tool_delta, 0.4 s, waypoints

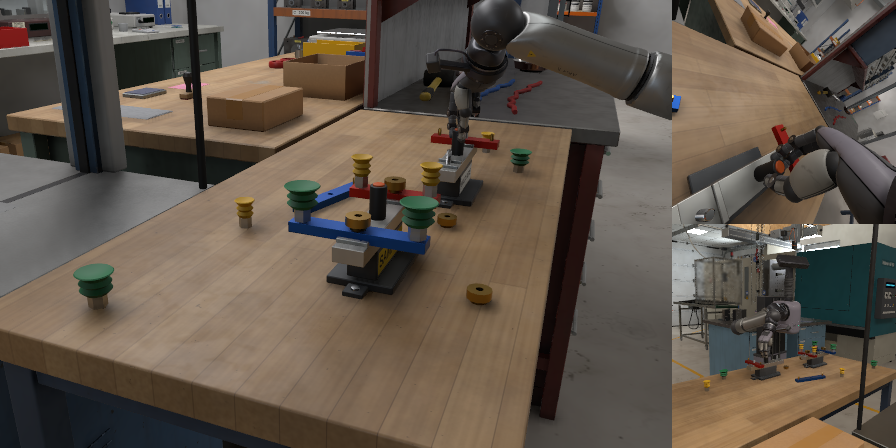R 203 222 972, 0 100 3, -3 -3 100, 13, tips 13 24 105, 21 51 106, 5 50 106, -8 36 47. Base. Camera 1204, 1 37 93, 100 -2 0

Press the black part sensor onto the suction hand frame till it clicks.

R501499500500500500513t500494500i499509499m500510499r500499504
